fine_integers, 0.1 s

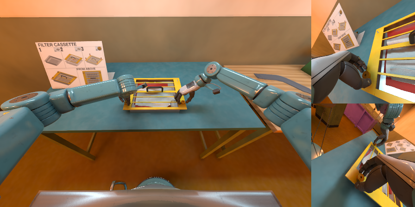R 542 -164 59, 0 0 -100, -2 100 0, 29, tips 15 24 124, 24 68 125, 6 69 125. L 539 175 59, 0 0 -100, -70 -71 0, 30, tips 15 -24 124, 24 -69 125, 7 -69 125. Base. Head 0 50. Camera 137 0 522, 64 0 -77, 0 -100 0
54151,-16365,5876,-331,31410,26,2916,1486,2438,12427,2376,6825,12499,603,6883,12517,53945,17547,5935,29051,-11894,87,2996,1476,-2441,12413,2413,-6936,12489,658,-6937,12501,0,0,0,4,8715

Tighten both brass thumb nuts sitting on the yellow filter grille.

54151,-16266,5876,-3885,31173,26,2909,1479,2452,12427,2373,6802,12496,600,6891,12514,53831,17461,5835,30263,-8543,-88,2964,1472,-2459,12410,2414,-6945,12476,660,-6929,12505,-3,-1,0,-24,8717
